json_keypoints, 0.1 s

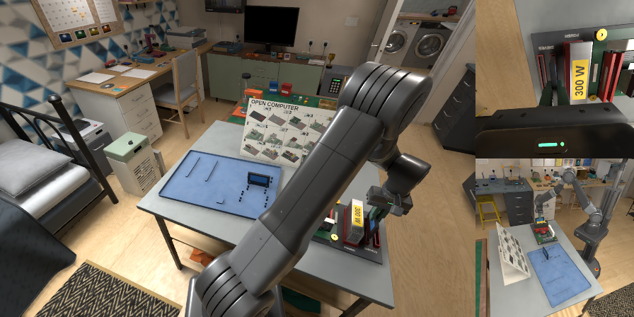R 330 -491 107, 0 0 -100, 41 91 0, 9. Base. Camera -84 -5 744, 76 -2 -65, -3 -100 0
{"arm": {"points": [329.5, -491.1, 226.6, 323.8, -503.6, 106.5, 335.5, -477.6, 106.6]}, "base": [0.0, 0.0, 0.000]}

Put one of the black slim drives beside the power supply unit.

{"arm": {"points": [329.1, -490.4, 218.3, 325.1, -499.5, 98.3, 333.3, -481.3, 98.3]}, "base": [0.0, -0.1, 0.000]}
